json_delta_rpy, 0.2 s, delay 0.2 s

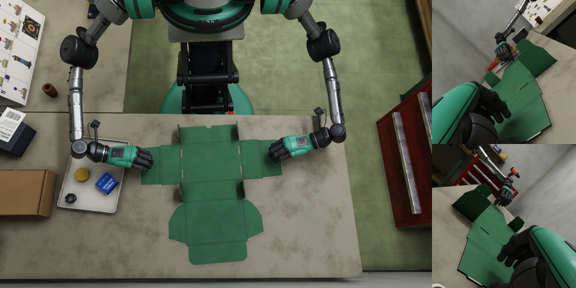R 496 -249 28, 13 47 -87, 3 88 48, 29, tips 15 22 125, 21 66 125, 4 66 125, -12 67 122, -28 69 109. L 496 223 30, 14 -47 -87, -3 88 -47, 28, tips 15 -22 126, 21 -66 126, 4 -66 125, -12 -66 122, -28 -69 109. Base. Camera 831 -54 1111, -33 5 -94, 8 100 3

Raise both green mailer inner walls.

{"right": {"position": {"x": -0.2, "y": 0.2, "z": 6.5}, "rotation": {"roll": 3.5, "pitch": -0.3, "yaw": 0.2}, "grip": 0.15, "thumb": {"thumb_x": 0.5, "thumb_y": 2.2, "thumb_z": -0.1}}, "left": {"position": {"x": 0.2, "y": -0.3, "z": 6.9}, "rotation": {"roll": -3.6, "pitch": -0.3, "yaw": -0.3}, "grip": 0.13, "thumb": {"thumb_x": -0.2, "thumb_y": -0.9, "thumb_z": -0.2}}}
